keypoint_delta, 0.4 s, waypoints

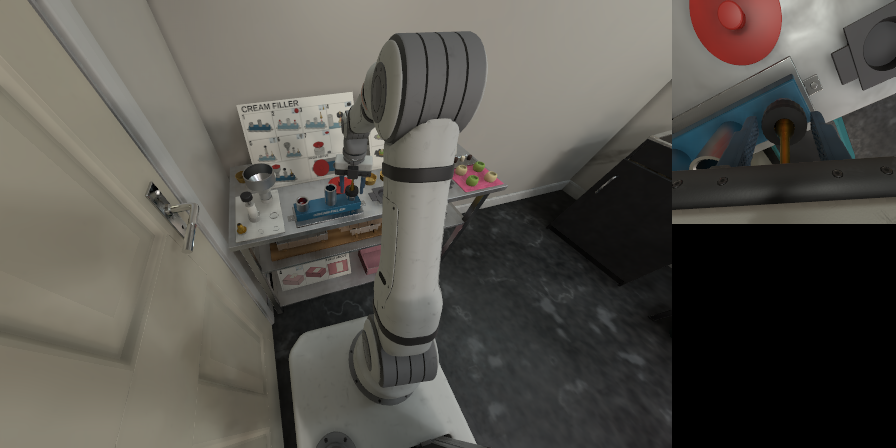R 54 510 580, 0 100 0, 99 0 -10, 54. Camera 593, 0 77 64, 100 0 0

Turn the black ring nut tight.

R500500500516500498484500502
